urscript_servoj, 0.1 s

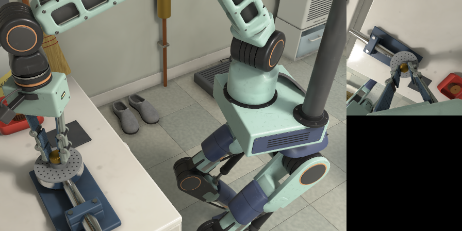R joints -36 32 -26 78 14 73 123, 551 181 99, 0 0 -100, 92 -40 0, 26. Torso joints 239. Base. Camera 456 776 678, -19 -73 -66, -97 25 0
servoj([-0.6331, 0.5614, -0.4557, 1.3698, 0.2477, 1.2694, 2.1466])
rq_move(207)
set_torso([0.239])
set_base([0.000, 0.000, 0.0000])

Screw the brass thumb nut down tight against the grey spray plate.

servoj([-0.7004, 0.5778, -0.5562, 1.3743, 0.2982, 1.2735, 2.5895])
rq_move(255)
set_base([0.000, 0.000, 0.0001])
